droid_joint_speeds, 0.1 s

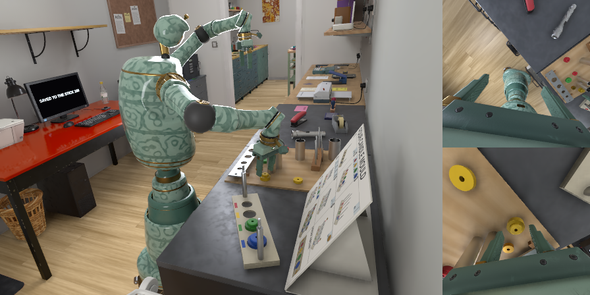R joints 57 86 -66 113 118 -91 116, 356 -420 48, -9 15 -99, -90 -44 1, 53. L joints 135 24 -102 86 164 -120 101, 474 111 368, 0 0 -100, 0 -100 0, 110. Torso joints 313. Base. Camera -3 -1360 569, 19 90 -38, 97 -24 -8

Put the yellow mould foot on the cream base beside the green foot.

[-0.10, -0.07, -0.05, -0.07, -0.15, 0.16, -0.07, 0.52, 0.00, 0.00, 0.00, 0.00, 0.00, 0.00, 0.00, 0.00, 0.000, 0.000, 0.000, 0.00]
